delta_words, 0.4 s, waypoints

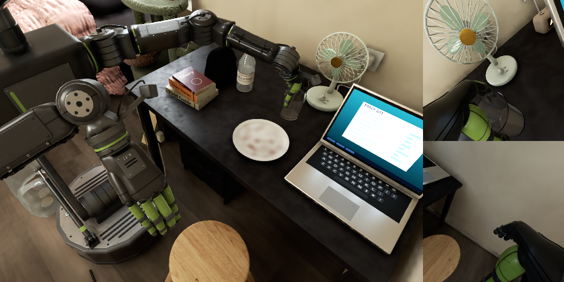R -111 455 241, 0 100 0, 71 0 -71, 96, tips 15 -12 123, 21 106 124, 4 106 125, -13 107 122, -28 104 102. L 306 623 744, 0 100 0, -72 0 -69, 71, tips 15 -1 125, 24 -87 125, 6 -86 125, -10 -40 61, -21 -39 55. Camera 1431, 0 76 65, 100 0 0

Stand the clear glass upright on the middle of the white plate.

R left 1 tipaway 0 L left 18 up 38 near 21 tipaway 0 close 15t501482501i499513499m500513498r500499496l500499497
